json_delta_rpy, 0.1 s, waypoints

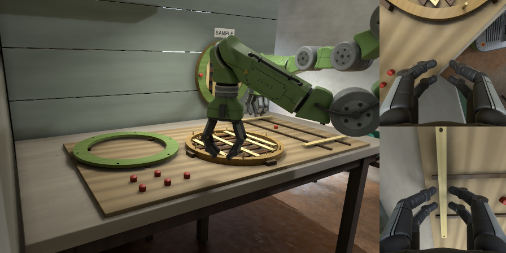R 385 -725 52, 0 0 -100, -58 82 0, 22, tips 18 -19 146, 18 19 146, -18 19 147, -18 -19 146. L 587 4 91, 0 0 -100, -97 25 0, 24, tips 18 20 147, 18 -20 146, -18 -19 146, -18 20 146. Base. Camera 636 739 350, 6 -97 -25, -100 -7 3

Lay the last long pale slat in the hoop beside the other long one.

{"right": {"position": {"x": 0.6, "y": 0.6, "z": -13.6}, "rotation": {"roll": 0.2, "pitch": -0.2, "yaw": -0.2}, "thumb": {"thumb_x": 0.0, "thumb_y": 0.5, "thumb_z": 0.0}, "index": {"index_x": 0.0, "index_y": -0.5, "index_z": -0.7}, "middle": {"middle_x": 0.0, "middle_y": -1.4, "middle_z": -0.8}, "ring": {"ring_x": 0.0, "ring_y": 0.6, "ring_z": 0.2}}, "left": {"position": {"x": -0.2, "y": 0.1, "z": 0.2}, "rotation": {"roll": 0.1, "pitch": -0.2, "yaw": 0.0}, "thumb": {"thumb_x": 0.0, "thumb_y": 0.5, "thumb_z": -0.2}, "index": {"index_x": 0.0, "index_y": -0.6, "index_z": 0.0}, "middle": {"middle_x": 0.0, "middle_y": 0.1, "middle_z": 0.0}, "ring": {"ring_x": 0.0, "ring_y": 0.6, "ring_z": -0.1}}, "base": {"forward": 0.1, "left": 0.2, "turn_left": 0.0}}
